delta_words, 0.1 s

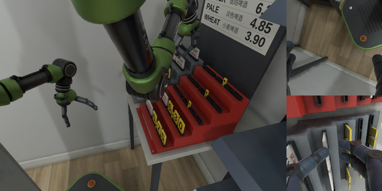R 174 317 700, -11 99 6, -96 -9 -26, 15, tips 0 -17 145, 12 16 147, -12 16 146. L -291 577 566, 44 89 -13, -82 34 -46, 126, tips 0 75 145, 12 -74 147, -12 -74 147. Base. Camera 549, 1 62 78, 100 -1 0

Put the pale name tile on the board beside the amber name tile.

R right 8 up 18 away 68 tipaway 2 close 1t500500500i500499500m500500500 L right 0 B500500500
